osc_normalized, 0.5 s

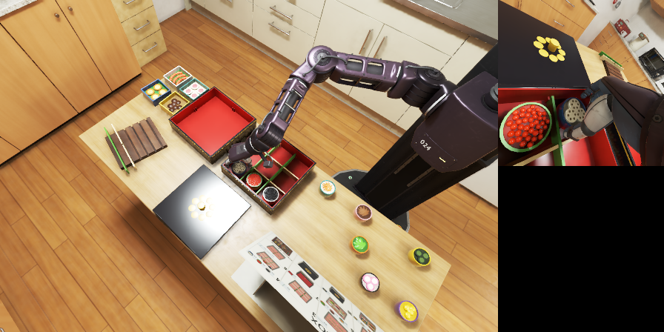R 605 -350 54, 0 -1 -100, 85 -52 0, 43, tips 12 1 105, 13 77 105, 5 36 61, -8 34 52, -18 32 49. Base. Camera 824 19 879, -27 -38 -89, -83 56 2

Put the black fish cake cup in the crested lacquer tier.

[-0.098, 0.448, 0.313, 0.003, -0.003, 0.336, -0.07, 0.000, 0.000, 0.000, 0.000, 0.000, 0.000, 0.000, 0.000, 0.000, 0.001, -0.001, 0.022, -0.002, 0.000, 0.006, 0.000, 0.000, 0.000]
